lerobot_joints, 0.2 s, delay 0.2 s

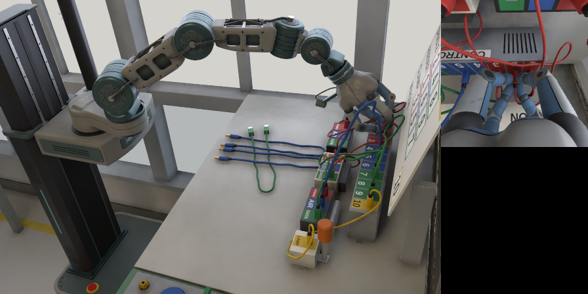R joints 16 -31 53 52 11 34 -38, 890 84 978, 65 2 -76, 54 69 48, 6, tips 0 -16 156, 17 0 157, 0 9 153, -8 0 153. Torso joints 578. Base. Camera 938 -900 1634, -37 72 -59, 92 38 -12
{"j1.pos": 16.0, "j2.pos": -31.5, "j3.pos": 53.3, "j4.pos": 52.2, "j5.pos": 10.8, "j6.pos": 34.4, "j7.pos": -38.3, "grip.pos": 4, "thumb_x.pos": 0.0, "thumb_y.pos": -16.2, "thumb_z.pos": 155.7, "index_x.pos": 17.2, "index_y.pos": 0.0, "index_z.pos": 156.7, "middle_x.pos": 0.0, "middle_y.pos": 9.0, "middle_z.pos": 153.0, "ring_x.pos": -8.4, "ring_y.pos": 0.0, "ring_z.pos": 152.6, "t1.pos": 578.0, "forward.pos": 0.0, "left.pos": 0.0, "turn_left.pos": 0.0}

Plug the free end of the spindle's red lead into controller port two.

{"j1.pos": 17.2, "j2.pos": -33.0, "j3.pos": 53.9, "j4.pos": 54.2, "j5.pos": 10.7, "j6.pos": 30.2, "j7.pos": -37.4, "grip.pos": 0, "thumb_x.pos": 0.0, "thumb_y.pos": 8.4, "thumb_z.pos": 140.0, "index_x.pos": -21.6, "index_y.pos": 0.0, "index_z.pos": 127.8, "middle_x.pos": 0.0, "middle_y.pos": -19.8, "middle_z.pos": 130.1, "ring_x.pos": 19.3, "ring_y.pos": 0.0, "ring_z.pos": 130.8, "t1.pos": 577.9, "forward.pos": -0.1, "left.pos": 0.0, "turn_left.pos": 0.0}
